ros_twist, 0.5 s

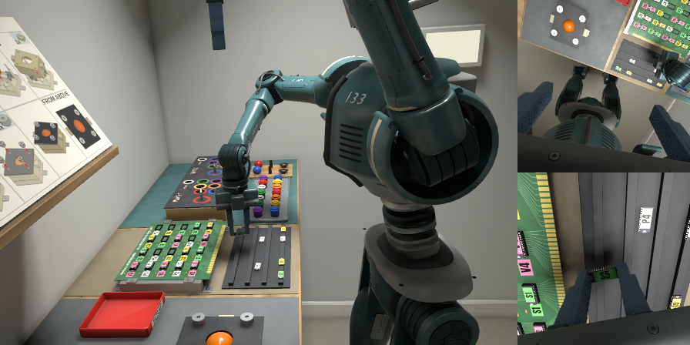R 349 -254 931, 0 1 -100, -100 -7 0, 31. L 353 0 1438, 0 0 -100, 0 -100 0, 110. Base. Camera 339 830 1482, -5 -94 -34, -100 7 -7

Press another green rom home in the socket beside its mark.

right_twist: {linear: {x: 0.184, y: -0.140, z: 0.003}, angular: {x: -0.01, y: -0.02, z: 1.55}}
right_gripper: {position: 0.015}
left_twist: {linear: {x: 0.000, y: 0.000, z: 0.000}, angular: {x: 0.00, y: 0.00, z: 0.00}}
left_gripper: {position: 0.110}
cmd_vel: {linear: {x: 0.000, y: 0.000}, angular: {z: 0.000}}
